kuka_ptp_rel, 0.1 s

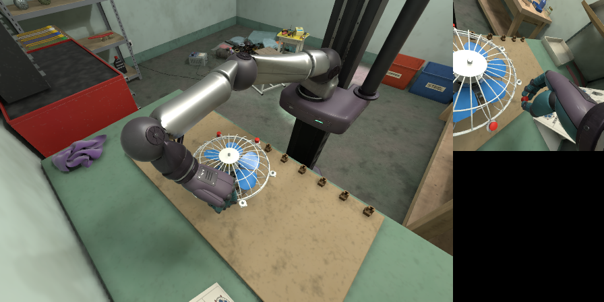R joints 17 78 85 32 -43 107 -102, 651 74 173, 1 0 -100, -57 82 0, 7, tips 15 33 124, 24 56 125, 6 55 125, -10 43 57, -22 41 52. Torso joints 668. Base. Camera 795 263 626, -45 -48 -76, -70 71 -3

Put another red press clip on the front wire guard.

PTP_REL {A1 1.33, A2 -0.23, A3 0.22, A4 4.10, A5 0.53, A6 -1.51, A7 0.98}
GRIP(0.0)
